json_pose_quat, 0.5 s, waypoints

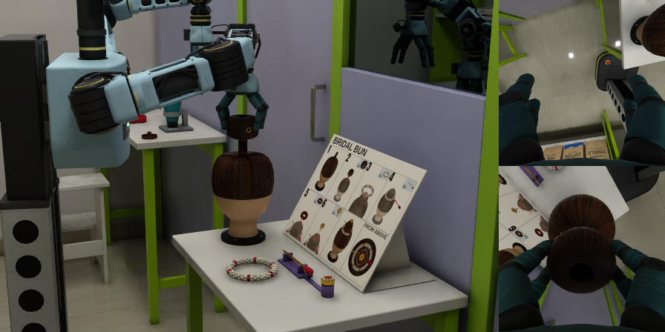R 410 108 309, 0 0 -100, -91 42 0, 67, tips 19 -42 131, 19 41 131, -19 43 131, -19 -44 131. L 328 395 409, 0 0 -100, 0 -100 0, 112, tips 19 66 131, 19 -66 131, -19 -66 131, -19 66 131. Base. Camera 178 -1694 665, 13 96 -25, 99 -14 0
{"right": {"position": [0.410, 0.108, 0.309], "rotation": [0.001, -0.540, 0.842, 0.001], "gripper": 0.067, "thumb": [0.019, -0.042, 0.131], "index": [0.019, 0.041, 0.131], "middle": [-0.019, 0.043, 0.131], "ring": [-0.019, -0.044, 0.131]}, "left": {"position": [0.328, 0.395, 0.409], "rotation": [0.001, 1.000, 0.000, -0.001], "gripper": 0.112, "thumb": [0.019, 0.066, 0.131], "index": [0.019, -0.066, 0.131], "middle": [-0.019, -0.066, 0.131], "ring": [-0.019, 0.066, 0.131]}, "base": [0.000, 0.000, 0.000]}

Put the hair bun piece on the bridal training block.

{"right": {"position": [0.410, 0.108, 0.259], "rotation": [0.000, -0.540, 0.842, -0.004], "gripper": 0.052, "thumb": [0.018, -0.030, 0.131], "index": [0.019, 0.018, 0.128], "middle": [-0.019, 0.018, 0.128], "ring": [-0.019, -0.017, 0.128]}, "left": {"position": [0.329, 0.395, 0.409]}, "base": [0.000, 0.000, 0.001]}
